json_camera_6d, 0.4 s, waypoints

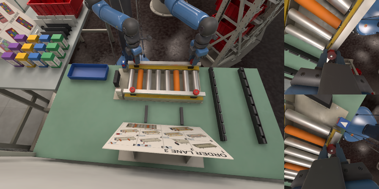R -37 -208 788, 6 43 90, -51 -76 40, 29. L 296 -194 757, 6 43 90, -30 -85 43, 29. Base. Camera 730, -6 -43 -90
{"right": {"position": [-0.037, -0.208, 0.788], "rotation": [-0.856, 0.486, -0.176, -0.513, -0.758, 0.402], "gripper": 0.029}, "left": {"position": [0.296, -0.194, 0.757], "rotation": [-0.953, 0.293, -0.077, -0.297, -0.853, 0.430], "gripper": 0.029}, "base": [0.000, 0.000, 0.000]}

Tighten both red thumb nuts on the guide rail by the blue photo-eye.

{"right": {"position": [-0.038, -0.208, 0.788], "rotation": [-0.961, -0.218, 0.171, 0.270, -0.874, 0.404], "gripper": 0.019}, "left": {"position": [0.297, -0.194, 0.757], "rotation": [-0.871, -0.417, 0.260, 0.488, -0.800, 0.350], "gripper": 0.019}, "base": [0.000, 0.000, 0.000]}
